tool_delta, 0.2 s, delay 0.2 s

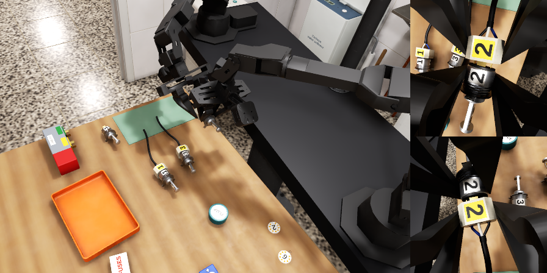R 36 627 621, 46 71 -52, -80 8 -60, 31. L 55 620 593, -23 97 5, 84 18 51, 27. Camera 752, 6 76 65, 100 -8 0

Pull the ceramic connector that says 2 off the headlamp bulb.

R483512498495497509495 L487489500503495489495
